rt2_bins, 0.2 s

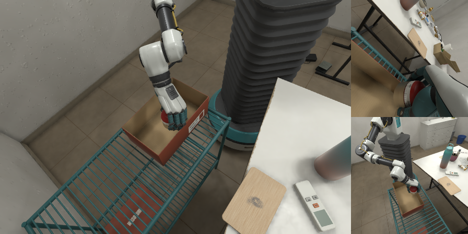R 421 -532 161, 16 -29 -94, 76 65 -7, 55, tips 16 9 125, 21 81 126, 4 79 126, -12 73 121, -27 75 109. Camera 774 -502 728, -54 -2 -84, 11 99 -10

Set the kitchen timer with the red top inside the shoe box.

0 109 106 102 127 128 110 146 128 128 128 128 128 128 128 128 128 128 128 128 128 128 128
